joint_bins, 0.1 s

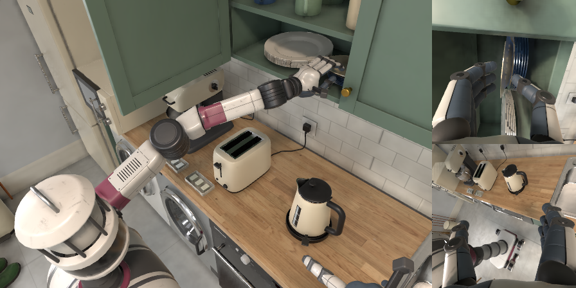R joints 155 86 75 116 -52 -83 112, 381 -317 1447, 48 58 -66, 46 -81 -37, 126, tips 0 -75 145, 23 74 147, 0 74 147, -23 74 147. L joints 113 5 75 35 60 22 -127, 879 63 1529, 98 -20 -3, -3 1 -100, 27, tips 0 23 145, 23 -21 146, 0 -22 146, -23 -21 146. Torso joints 351. Camera 51 -397 2045, 45 60 -66, 75 -65 -8

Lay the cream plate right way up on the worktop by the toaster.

128 128 128 128 128 128 128 255 128 128 128 128 128 128 128 128 128 128 128 128 128 128 128 128 128 128 128 54 128 128 128 128 128 128 128 128 128 128 128 128 128
